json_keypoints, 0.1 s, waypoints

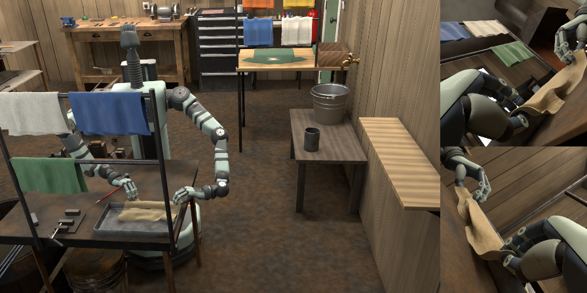R 532 -8 759, 58 40 -71, 47 55 69, 0, tips 12 38 102, 19 46 104, 4 46 104, -11 43 102. L 586 181 752, 27 -80 -53, -18 50 -85, 10, tips 13 -31 102, 18 -52 103, 3 -56 104, -11 -55 102. Base. Camera 1912 309 1724, -88 4 -47, 7 100 -4
{"right": {"points": [462.2, -56.6, 844.0, 526.9, -13.8, 751.8, 536.3, -2.9, 765.7], "thumb": [12.0, 38.2, 101.7], "index": [19.4, 46.0, 104.1], "middle": [4.1, 45.7, 103.9], "ring": [-10.6, 42.7, 102.4]}, "left": {"points": [552.9, 277.2, 816.5, 582.8, 188.8, 739.6, 588.3, 173.5, 765.3], "thumb": [13.4, -31.2, 101.6], "index": [17.7, -52.3, 103.4], "middle": [3.4, -56.0, 104.0], "ring": [-10.7, -54.9, 102.3]}, "base": [0.0, 0.0, 0.000]}

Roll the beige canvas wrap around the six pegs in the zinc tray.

{"right": {"points": [462.5, -56.9, 844.4, 527.3, -14.2, 752.3, 536.7, -3.2, 766.1], "thumb": [16.1, 57.1, 91.4], "index": [16.6, 34.2, 98.6], "middle": [4.2, 40.0, 101.5], "ring": [-10.6, 42.5, 102.4]}, "left": {"points": [550.3, 278.0, 817.8, 581.4, 186.5, 746.0, 585.0, 176.5, 763.0], "thumb": [15.1, -48.4, 94.7], "index": [17.1, -41.7, 100.8], "middle": [3.3, -49.4, 102.5], "ring": [-10.7, -52.0, 102.3]}, "base": [-0.1, -0.3, -0.001]}
